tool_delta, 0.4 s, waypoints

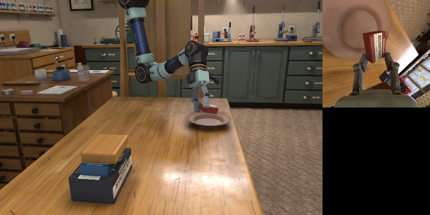R 142 300 968, 2 82 -58, 48 -51 -71, 46. Base. Camera 378, -1 30 95, 100 2 0

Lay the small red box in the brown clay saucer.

R513499500500501498487 B500500500
